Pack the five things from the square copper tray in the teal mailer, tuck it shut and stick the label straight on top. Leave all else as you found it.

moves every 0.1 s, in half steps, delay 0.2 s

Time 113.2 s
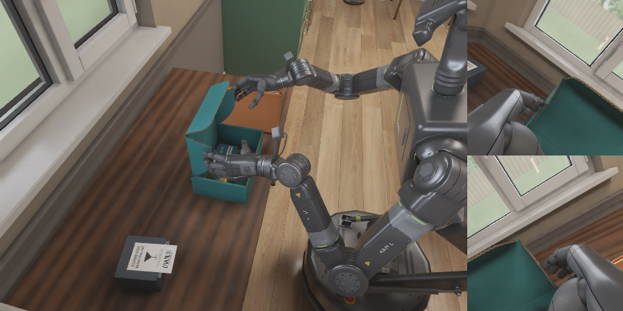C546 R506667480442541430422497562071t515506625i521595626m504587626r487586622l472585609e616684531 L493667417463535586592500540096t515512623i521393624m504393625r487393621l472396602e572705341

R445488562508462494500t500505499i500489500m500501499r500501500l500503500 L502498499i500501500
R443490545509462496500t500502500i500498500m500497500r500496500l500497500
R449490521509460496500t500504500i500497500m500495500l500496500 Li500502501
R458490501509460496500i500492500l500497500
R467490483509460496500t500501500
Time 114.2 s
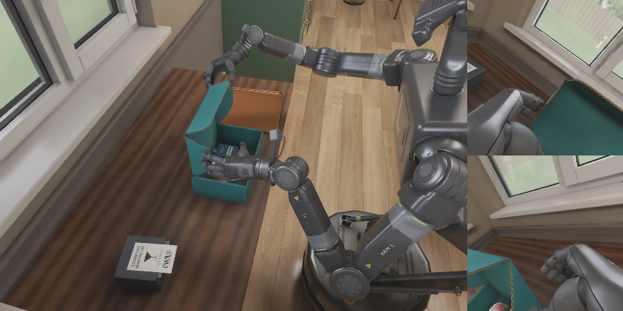C546 R488664489499556417400499500048t515517625i521583626m504578625r488579622l472581610e585662523 L493667416464534587592500539096t515512623i521394624m504393625r487393621l472396602e572704340

R493498445 L503494515501508502500
R494496458 L504494514
R500498474501502504500 L504496509500504500500
R506500484502500511500
R516502492503500515500 L507498500
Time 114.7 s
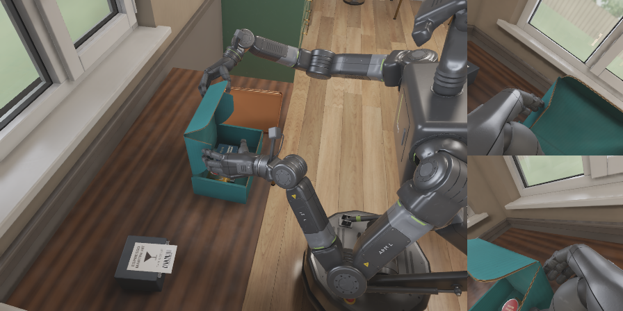C546 R486664476505558419400500493049t514515624i521579626m504578625r488579622l472581610e582662519 L493666419468534588594500535096t515512623i520394624m504393625r487393621l472396602e570704341

R529504490505500518500t501500500 L514500496
R538506489507502524500i500499499 L522506493i502501500
R542510487508500531500t502500500e552540528 L528510491e522506478
R542516487509500535500 L533514488e528508477
R542518487510500537500 L533518488
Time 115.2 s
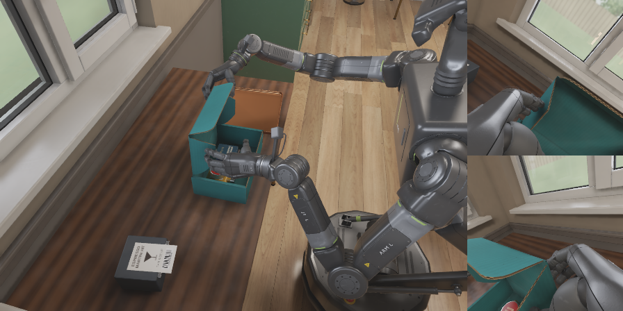C546 R491665474495561421401484493049t514515624i521580625m504578625r488579622l472581610e590670524 L496667418468534588594499534096t515512623i521396624m504393625r487393621l472396602e573705339

R542524487510500537500i500497500 L533520488i501502500
R542526487511498538500i499496500 L534522490i501503501
R540530488510498537500i499495500 L531524489i501505502
R534530490509500535500i499494500 L528524491i501506502
R529530490508500531500i500493500 L523522492i501507502
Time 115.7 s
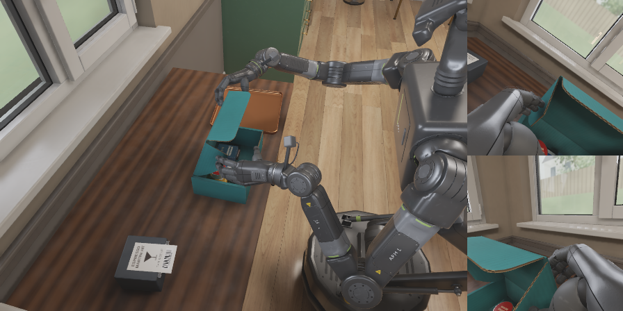C546 R500670471475563427412454490050t516515624i521581625m504578625r488579622l472581610e604681527 L504673416468534588594499534096t515512623i521395624m504393625r487393621l472396602e582708335

R524528493507500522500t499500500i500493500 L520520494i501508502
R520524494505500516500i500493500 L521510481i501508502
R514520496502500511500 L527496458i501507502
R511516495503500508500i499493500 L519464456i500506501e500476450
R509514496503500505500i499493499 L498424475i500503501e444468477
